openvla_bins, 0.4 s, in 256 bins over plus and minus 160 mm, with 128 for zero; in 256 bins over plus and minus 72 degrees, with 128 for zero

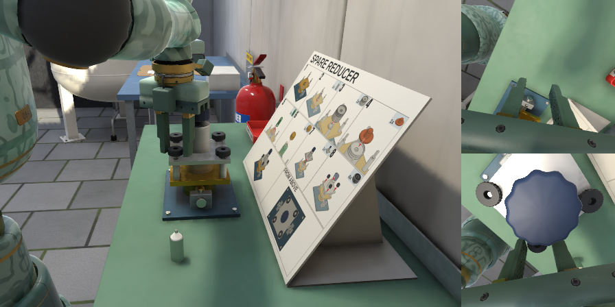R -97 -11 669, -2 93 38, 93 15 -33, 35. L -119 -138 866, -1 92 38, 90 -15 40, 35. Base. Camera 1225, 2 -92 -38

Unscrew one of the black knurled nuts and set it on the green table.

128 127 128 128 128 128 0 128 128 128 128 128 128 82 128 128 128
